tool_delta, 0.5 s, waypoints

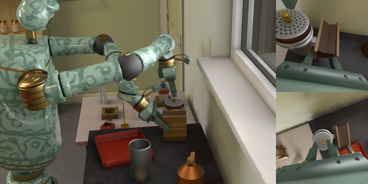R 113 701 1587, 18 98 -2, -6 -1 -100, 32. L 72 806 1506, 70 71 -5, -7 0 -100, 44. Base. Camera 885, -2 40 92, 100 5 0

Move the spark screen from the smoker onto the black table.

R495502527500500500500 L500500500500500500490 B500500500
